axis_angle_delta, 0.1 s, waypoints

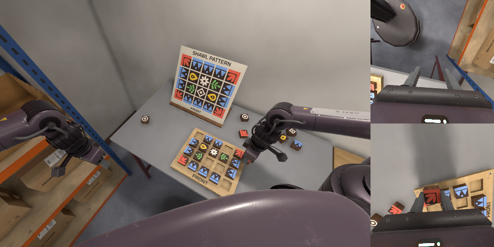R 307 -369 876, 0 -1 -100, -54 84 0, 39. L 434 242 944, 0 0 -100, 59 80 0, 60. Base. Camera 125 -22 1517, 56 -17 -81, -28 -96 0

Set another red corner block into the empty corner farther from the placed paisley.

right position: -4.2 7.3 -0.1; rotation: 0.04 -0.01 1.00 6.4; gripper: 2.9
left position: 0.1 0.0 0.0; rotation: -0.05 -0.82 -0.57 0.1
